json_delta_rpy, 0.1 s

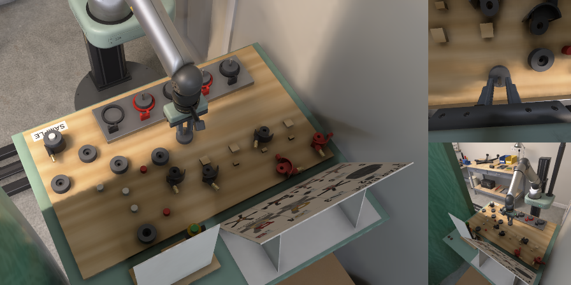R 602 -12 852, 0 -1 -100, -1 -100 1, 22. Camera 1214 -358 1988, -41 30 -86, 49 87 7

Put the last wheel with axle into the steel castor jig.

{"arm": {"position": {"x": 0.4, "y": -0.2, "z": -2.0}}}
